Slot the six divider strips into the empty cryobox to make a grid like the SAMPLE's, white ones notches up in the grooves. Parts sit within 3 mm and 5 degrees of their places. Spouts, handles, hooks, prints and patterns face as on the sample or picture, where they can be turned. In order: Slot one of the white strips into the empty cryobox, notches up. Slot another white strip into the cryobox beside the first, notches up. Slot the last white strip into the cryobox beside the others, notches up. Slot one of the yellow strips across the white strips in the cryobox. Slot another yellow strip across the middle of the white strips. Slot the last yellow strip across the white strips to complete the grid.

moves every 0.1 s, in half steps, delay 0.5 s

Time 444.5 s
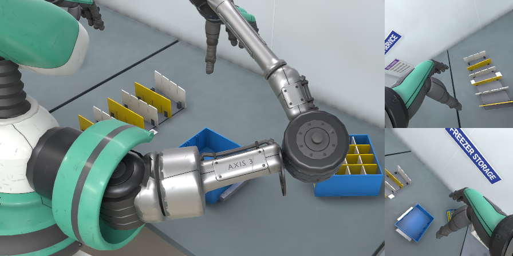C538 R513652499500600499551501586096t515488623i521606624m504606625r487607622l472604602e542641413 L433670553501600499449500414096t515512623i521394624m504394625r487393622l472396602e345662528

hold
Lm500502500
Li498500500m500519499r500511501l500502501
Li496500500m500544485r500542494l502524507
Li495500500m501555462r502564467l506554496
Lm502542456r503552448l507561468
Li498500500m502518468r502523455l504538454
Lr501503476l502512463
Lm500501494l500501486
Lm500500496r500500497l501500498
Lr500500498l501500498 B496499497
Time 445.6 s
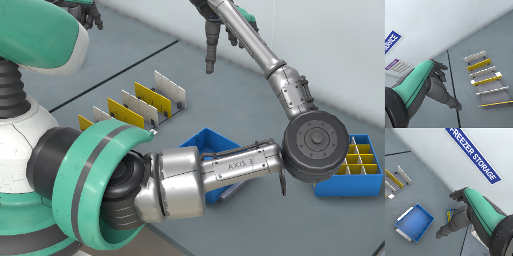C538 R513652499500600499551501586096t515488623i521606624m504606625r487607622l472604602e542641413 L433670553501600499449500414076t515512623i517395624m505447600r488449603l476436606e345662528

Lm500500498 B484496488
B469493477
Ll500500499 B455491467
Ll500500499 B446489461
B441488458
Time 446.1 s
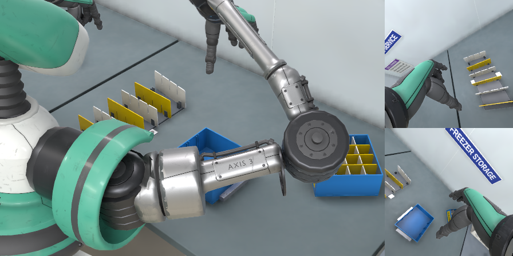C538 R513652499500600499551501586096t515488623i521606624m504606625r487607622l472604602e542641413 L433670553501600499449500414072t515512623i516395624m506456575r490460567l479462563e345662528

B443489459
B450491463
B462492471
B476495481
hold
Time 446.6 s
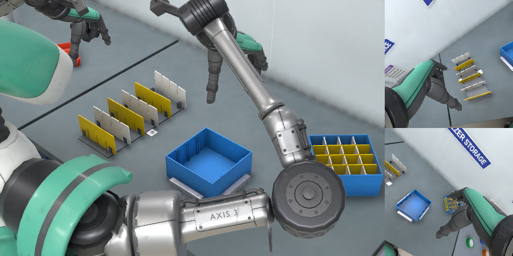C538 R514651469500600499559501581096t515488623i521606624m504606625r487607622l472604602e535641386 L439669531500600499441500419072t515512623i516394624m506456574r490460566l479461560e349662518

hold
hold
hold
hold
hold
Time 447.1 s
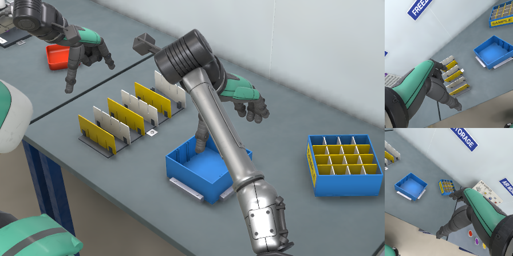C538 R510651437500600500567500574096t515488623i521606624m504606625r487607622l472604602e522641350 L443669507501600500433500426072t515512623i516394624m506456574r490460566l479461560e352662503

hold
hold
hold
R500500500 L500500500
Lt500499500i500501500
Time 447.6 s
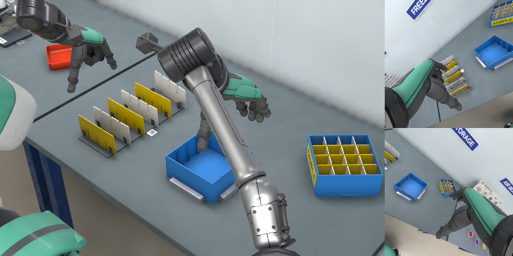C538 R511652439500600499567501574096t515488623i521606624m504606625r487607622l472604602e522641350 L443669509500600499433500426072t515512623i516394624m506456574r490460566l479461560e352662503

R505502497 L497504504t500494502i500506502
R515506499499498503500 L498512513502500499500t500489501i500511501
R530516497499494507500 L498518522t500485501i500515501
R547526495500490512500 L500522525502500499500i500512500
R560542492500488513500 L498524526502500499500t500490500i500510500
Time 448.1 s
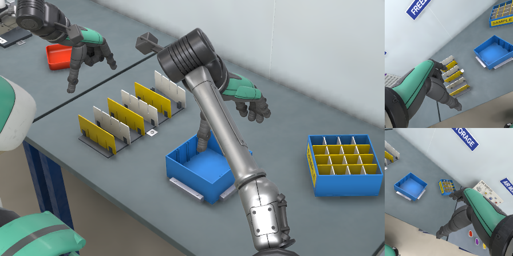C538 R511652439500600499567501574096t515488623i521606624m504606625r487607622l472604602e521641349 L443670509500600499433500426072t515512623i516395624m506456574r490460566l479461560e352662503

R564556492500488513500 L498522526504500498500t500488500i500512500
R561568492500488512500 L497524527t500488500i500512500
R557572492499490510500 L497524527t500489500i500511500
R549568494499492510500 L497524527502500499500t500491500i500512500
R538560495499492510500 L498522526504500498500t500491500i500512500
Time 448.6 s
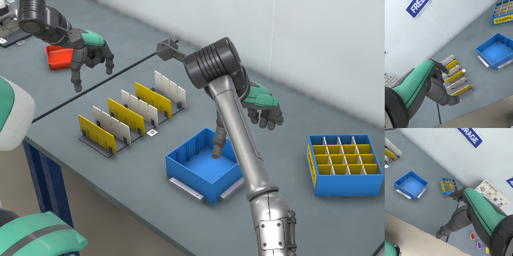C538 R518656438494600499563505577096t515488623i521606624m504606625r487607622l472604602e521644346 L443674514501600500433501426047t515496625i516411625m506456574r490460566l479461560e350663502

R528544496 L497524524t500491500i500506500
R517530498499498503500 L496524525502500499500t500490500i500506500
R511518499 L497524527503500496500t500494498i500508498r500500499l500499499
R506510499500498500500 L497524527t500499500i500502500r500500499
R502504499 L497522527t500499499i500502499r500499500
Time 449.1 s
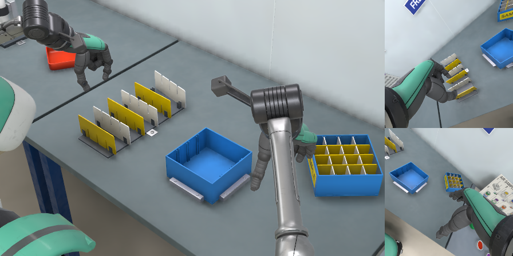C538 R532673436483599497555512583096t515488623i521606624m504606625r487607622l472604602e520651338 L443680521502600502433503426022t515480625i516429626m506456574r490460566l479461560e346665501

L497524524502500499500t501487496i502512496m500500498r500500499l500500499
L497526524t500498500i500499500m500500501r500500501l500500501
L496528523504500498500t500495499i500504499m500500499r500500499l501500500
L498528522t499507502i498492502m500500501r500500501
L499530519t500503501
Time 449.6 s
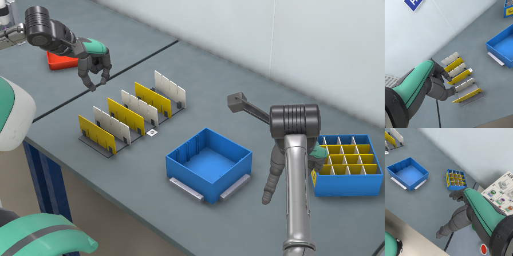C538 R536680436481598496552514584096t515488623i521606624m504606625r487607622l472604602e520653336 L442686527504600503433505426009t515471624i516438625m506456574r490460565l479461559e343666499

L499532514502500499500
L499532514t500501501
L498532513i500499501
L499532510
L498534505
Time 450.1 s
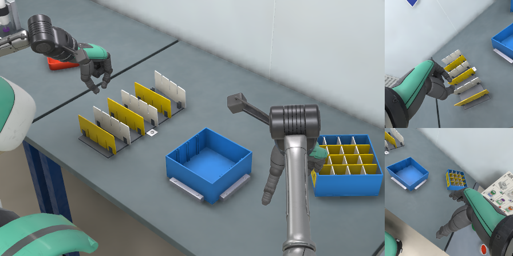C538 R536680436481598496552513584096t515488623i521606624m504606625r487607622l472604602e520653336 L442694534505600505433507426003t515467623i516441624m506456574r490460566l479461559e341668498

L500536504
L499534503
L500530500
L500520500
L500514500
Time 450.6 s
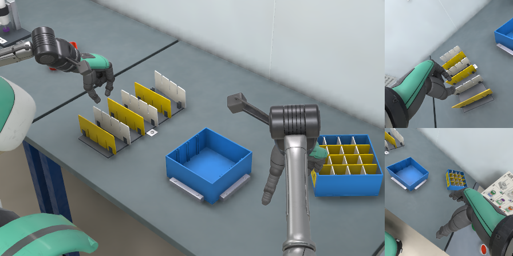C538 R536680436481598496552513584096t515488623i521606624m504606625r487607622l472604602e520653336 L442702537505600506433508426007t515469625i515437626m506456574r490460566l479461559e340670497

hold
hold
hold
hold
hold
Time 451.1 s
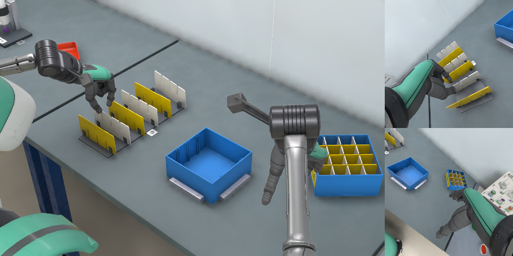C538 R536680436481598496552513584096t515488623i521606624m504606625r487607622l472604602e520653336 L442710538505600506433508426007t515469625i516437626m506456574r490460566l479461559e339672497

L499498498
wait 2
L500512500t500498500i500502500
L501524502t500494500i501506500
L502532499
L502528499t500494500i501506500
L500518500t500495500i500506500
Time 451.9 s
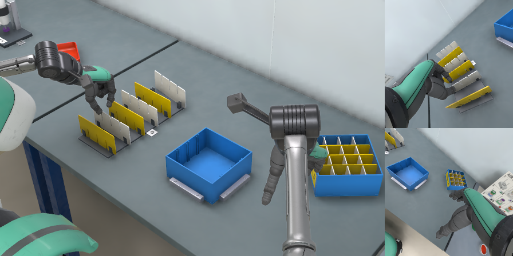C538 R536680436481598496552513584096t515488623i521606624m504606625r487607622l472604602e520653336 L442710537505600506433508426007t515469625i516437626m506456574r490460566l479461559e339672497

Lt500495500i500506500
Lt500495500i500505499
Lt500496498i501506498r500500499
Lt501493497i502510497m500500497r500500497l500500498
Lt501492496i502510496
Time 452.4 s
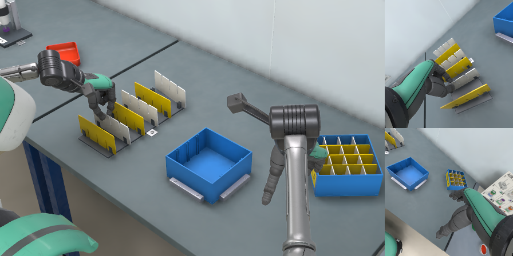C538 R536680436481598496552513584096t515488623i521606624m504606625r487607622l472604602e520653336 L442716538505600506433508426000t515463625i517444626m506456574r490460566l479461559e339674496

Lt501491497i502511496m500500497r500500497l500500497
L499496498m500500497r500500497
L499484498m500500497r500500497l501500498e496488502
L499466498m500500497r500500497l500499498
L499440498
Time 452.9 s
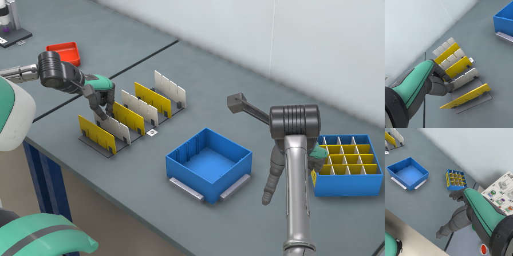C538 R536680436481598496552513584096t515488623i521606624m504606625r487607622l472604602e520653336 L442717538505600506433508426000t515460624i517447626m506456573r490460564l479460558e339674496

L501422497m500500497r500500497l500500498
L510412497m500500497l500499498
L524420489
L555444475500498500500m500500497r500499498l500499498
L582474462501496502500
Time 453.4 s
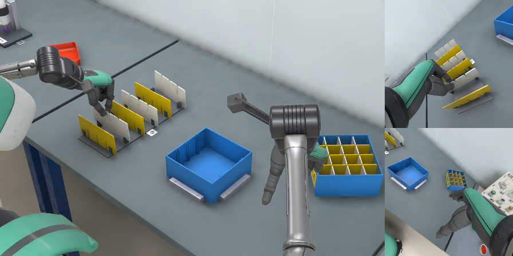C538 R536680436481598496552513584096t515488623i521606624m504606625r487607622l472604602e520653336 L442712538505600506433508426000t516460624i517447626m506456568r490460560l479460555e339672497

L600492454e599518519
L604498452503496501500m500499499r499498499e603512514
L604498452503496501500
L601500452
L601498452502496499500
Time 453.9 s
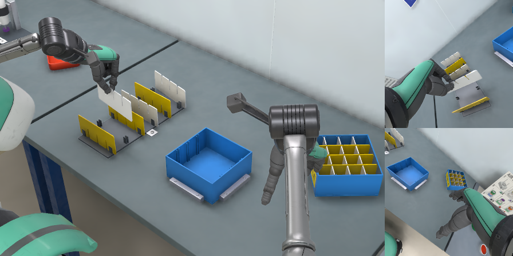C538 R535680436482598496552513584096t515488623i521606624m504606625r487607622l472604602e520653336 L449694534505600506434508426000t515460624i517447626m506456564r491459557l478459552e346670500

L603500451503496501500
R500500500 L604500452501496502500e606488476
L602500453
L594500455502498499500
L581504460502498499500
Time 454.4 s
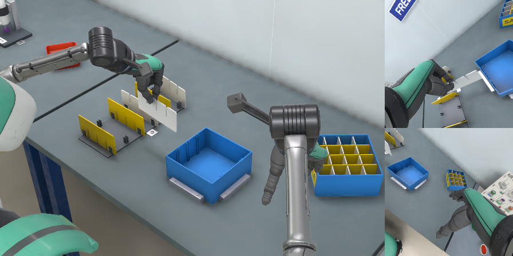C538 R536680436481598496552513584096t515488623i521606624m504606625r487607622l472604602e520653336 L476694521504600507435508424000t515460624i517447626m506455562r490458556l478459551e373674502

L555514475502498499500
L527520487
L507520496
L500512500
L500506500
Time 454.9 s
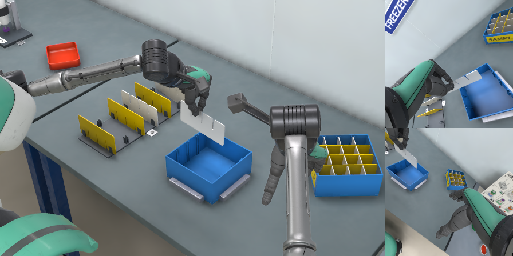C538 R536680436481598496552513584096t515488623i521606624m504606625r487607622l472604602e520653336 L501694509502600508438508422000t515460624i517447626m506455562r490458556l478459551e400671495

L500502500
hold
hold
L503502501503498501500
L505504502
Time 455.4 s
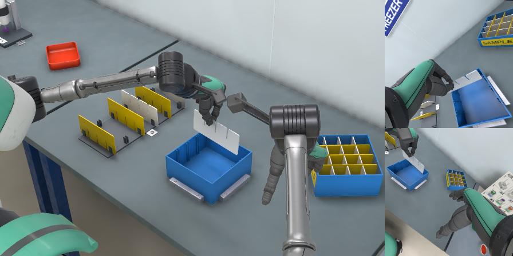C538 R536680436481598496552513584096t515488623i521606624m504606625r487607622l472604602e520653336 L507698506502600509438508422000t515460624i517447626m506455562r490458556l478459551e407672491

L507504501504498500500
L506502499
L504502498503500501500
hold
L500500500
hold
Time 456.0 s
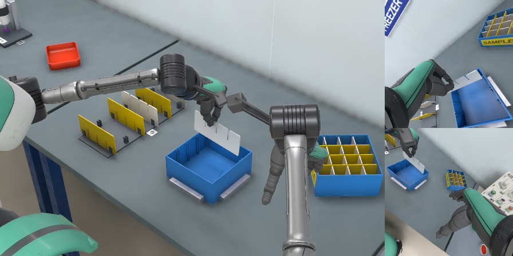C538 R536680436481598496552513584096t515488623i521606624m504606625r487607622l472604602e520653336 L508699506502599510439509421000t515460624i517447626m506455562r490458556l478459551e408672490

Lt502491498r500499500
hold
hold
L500502500
L500504500503498501500
L500508500
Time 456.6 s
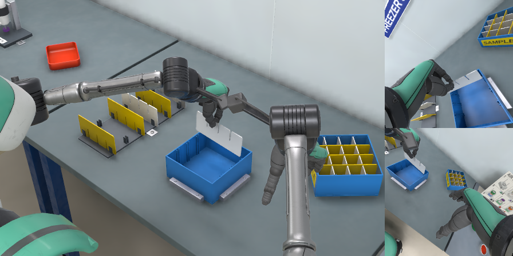C538 R536680436481598496552513584096t515488623i521606624m504606625r487607622l472604602e520653336 L509699506502599512439510421000t515460624i517447626m506455562r490458556l478459551e409672490

L502512499
L502514499
L503512496
L501512497497500499500
L501514497496500497500
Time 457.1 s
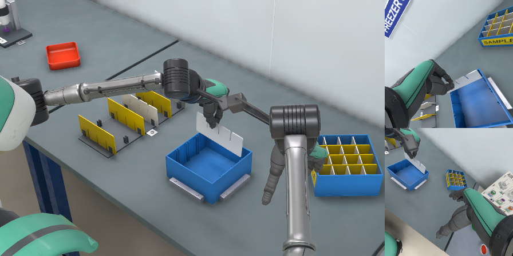C538 R536680436481598496552513584096t515488623i521606624m504606625r487607622l472604602e520653336 L509700506501599513440511421000t516459625i517447626m506455562r490457556l478459551e409672489

L500518500494502494500
L498520501494502494500
L496518502494500494500t504492497i501510497
L496516502e489504506
L499512503497500499500
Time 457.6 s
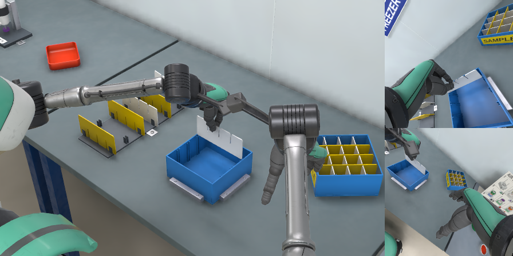C538 R535680436482598496552513584096t515488623i521606624m504606625r487607622l472604602e520653336 L509703507502599512440511421000t515459625i517447626m506455562r490457556l478459551e409673489

L499510503
L498510501498500501500
hold
L500508500
L502502499503500505500
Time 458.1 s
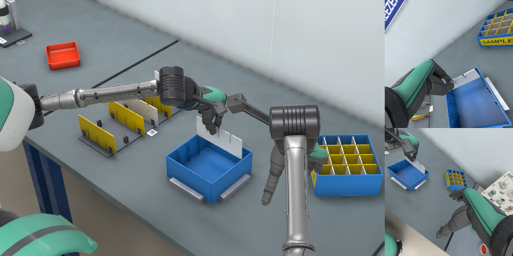C538 R536680435481598496552513584096t515488623i521606624m504606625r487607622l472604602e520653336 L509705506507599509440511421000t516459624i516448626m506455562r490457556l478459551e406676490

L505494497508500510500
L504486498508500510500
L502476499
L498470501
L498472501
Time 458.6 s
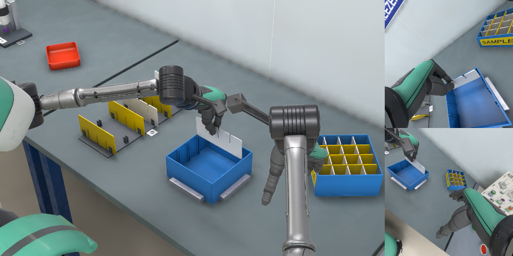C538 R536680435481598496552513584096t515488623i521606624m504606625r487607622l472604602e520653336 L509705506507599509440511421000t516460625i516448626m506455562r490457556l478459551e406675490

L498482501
L500492500
hold
hold
hold
